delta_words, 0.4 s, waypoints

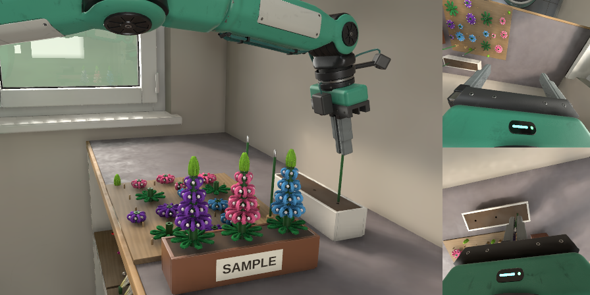R 237 187 760, 23 97 8, 37 -1 -93, 4. L -128 -73 1095, 0 100 0, -39 0 92, 110. Base. Camera 358, 1 25 97, 100 -2 0

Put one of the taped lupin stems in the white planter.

R left 1 down 26 near 1 close 3 L right 0
